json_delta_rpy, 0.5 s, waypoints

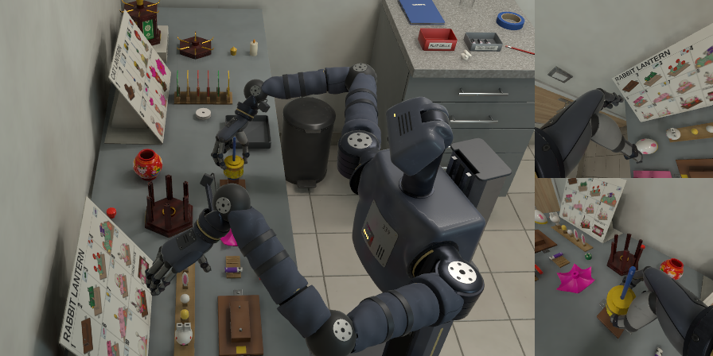R 304 -522 115, -2 43 -90, 100 5 0, 53, tips 16 13 124, 24 80 125, 6 81 125, -10 42 56, -22 42 51. L 610 20 342, 0 0 -100, -100 0 0, 96, tips 15 12 123, 21 -106 124, 4 -106 125, -13 -107 122, -28 -104 102. Base. Camera 804 872 1429, -30 -67 -68, -93 35 6

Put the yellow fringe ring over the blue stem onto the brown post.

{"right": {"position": {"x": -0.2, "y": -0.5, "z": -48.2}, "rotation": {"roll": -0.2, "pitch": -0.1, "yaw": -0.1}, "grip": 0.40, "thumb": {"thumb_x": 0.8, "thumb_y": 18.1, "thumb_z": -2.2}, "index": {"index_x": -0.9, "index_y": -8.1, "index_z": -0.6}, "middle": {"middle_x": 0.0, "middle_y": -10.4, "middle_z": -2.0}, "ring": {"ring_x": -0.1, "ring_y": 0.2, "ring_z": -0.1}, "little": {"little_x": 0.3, "little_y": 0.0, "little_z": -0.1}}, "left": {"position": {"x": 0.1, "y": -0.1, "z": -0.1}}, "base": {"forward": 0.0, "left": 0.0, "turn_left": -0.1}}
